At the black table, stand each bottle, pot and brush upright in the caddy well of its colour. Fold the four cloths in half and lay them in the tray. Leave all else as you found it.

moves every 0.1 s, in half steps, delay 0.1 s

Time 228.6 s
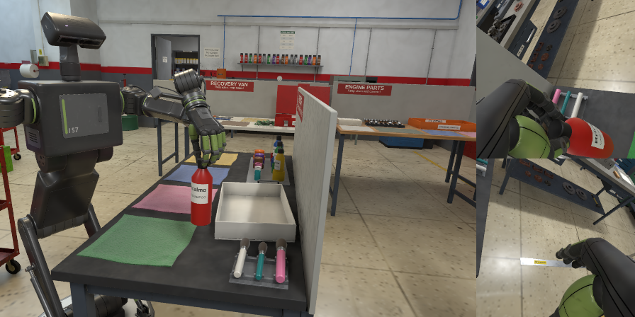C515 R361550413499600500578501438096t515488623i521606624m504606625r487607622l472604602e272529439 L477561457500600500440500580018t515470624i520436625m504438625r488444622l472442610e462543549

B471549500
B468553499
L495496497 B467556499
B468555500
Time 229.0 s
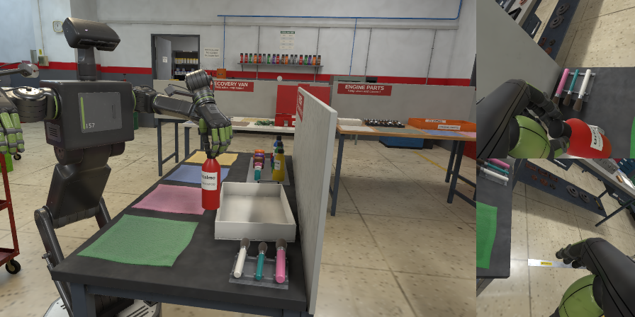C515 R365549438499600500578501438096t515488623i521606624m504606625r487607622l472604602e275529462 L481561482500600500440500580018t515470624i520436625m504438625r488444622l472442610e465543573

B468554500
B470550500
B474544500
B479537500
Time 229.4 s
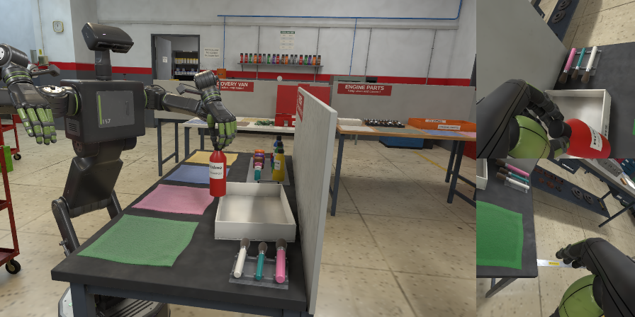C515 R368549465499600500578501438096t515488623i521606624m504606625r487607622l472604602e279529489 L484561509500600500440500580018t515470624i520436625m504438625r488444622l472442610e468543599

B484528499
B489518500
hold
hold
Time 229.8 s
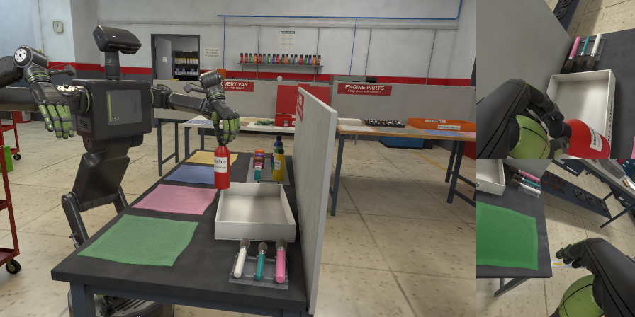C515 R371549481499600499578501437096t515488623i521606624m504606625r487607622l472604602e281529504 L486561524500600500440500580018t515470624i520436625m504438625r488444622l472442610e470543613

Lt502476492
hold
hold
hold
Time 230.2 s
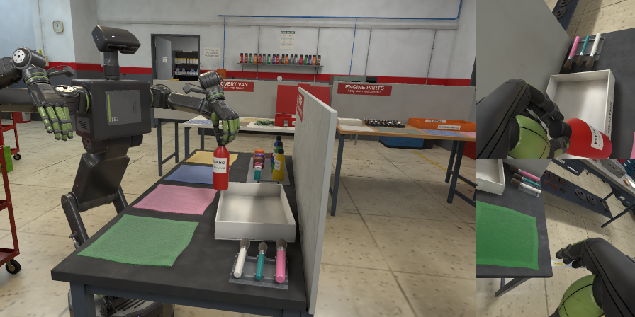C515 R370550479499600500578501438096t515488623i521606624m504606625r487607622l472604602e281529504 L486561522500600500440500580018t515470624i520436625m504438625r488444622l472442610e470543614

hold
hold
hold
hold
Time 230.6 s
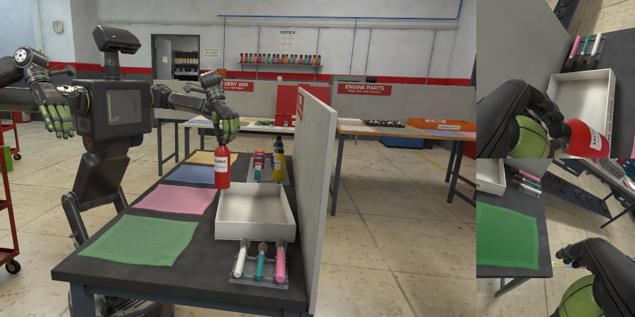C515 R370549480499600500578500438096t515488623i521606624m504606625r487607622l472604602e281529504 L486561524500600500440500580018t515470624i520436625m504438625r488444622l472442610e471543614

L502496516500498500500
L506496531500496500500
L510496547500494500500
L511494557500494500500
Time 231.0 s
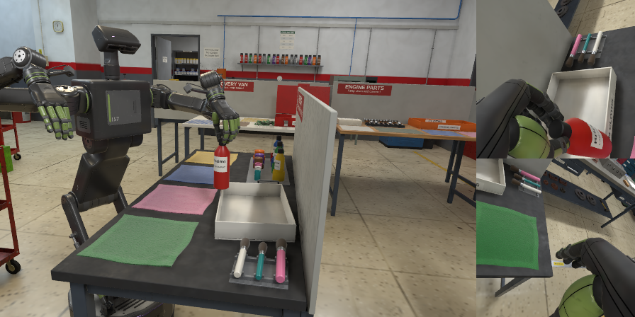C515 R370550480499600500578501438096t515488623i521606624m504606625r487607622l472604602e281529504 L486561526500600500439500579018t515470624i520436625m504438625r488444622l472442610e472543616

L514494569500492500500
L516496578500490500500
L518498586500488500500
L519496590500488500500
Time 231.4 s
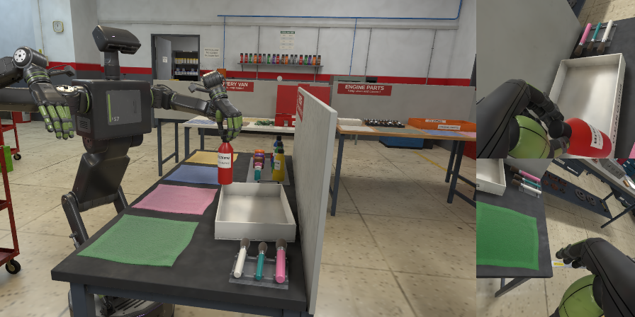C515 R370549480499600500578501438096t515488623i521606624m504606625r487607622l472604602e281529504 L489561540500600500434500575018t515470624i520436625m504438625r488444622l472442610e476546628

L520496592500488502500
L519496590500488502500
L519496590502488500500e507500575
L519496590500490500500e503496578
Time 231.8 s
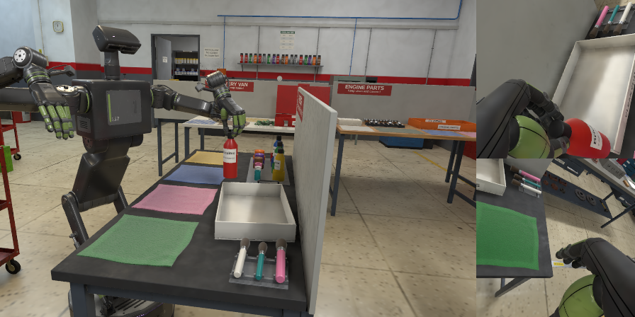C515 R370549480499600500578501438096t515488623i521606624m504606625r487607622l472604602e281529504 L494561559500600500427500569018t515470624i520436625m504438625r488444622l472442610e478549644

L519496590500490500500
L519496590500488500500
L519496590500488502500
L519496590500488502500
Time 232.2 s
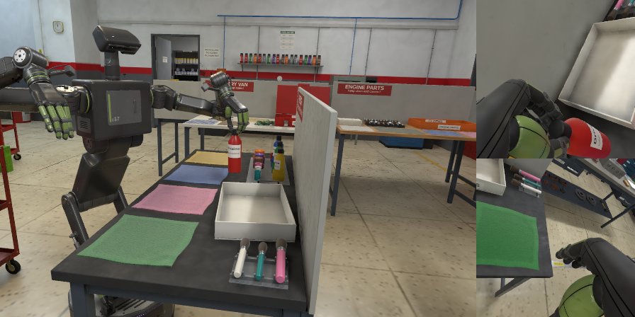C515 R370549480499600500578501438096t515488623i521606624m504606625r487607622l472604602e281529504 L498561578501600499422501562018t515470624i520436625m504438625r488444622l472442610e478549661

L519498590502488500500
L520498588502488500500
L521496590500488500500
L521494590500488500500
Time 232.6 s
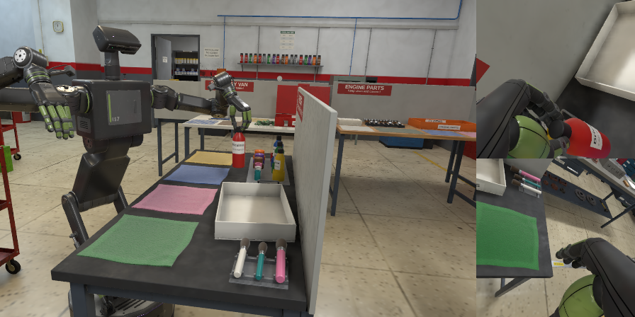C515 R370549480499600500578501438096t515488623i521606624m504606625r487607622l472604602e281529504 L503561600500600500416500554018t515470624i520436625m504438625r488444622l472442610e472547683

L520496588500488500500
L522496587500486500500
L522496587502486500500
L522496587502488500500
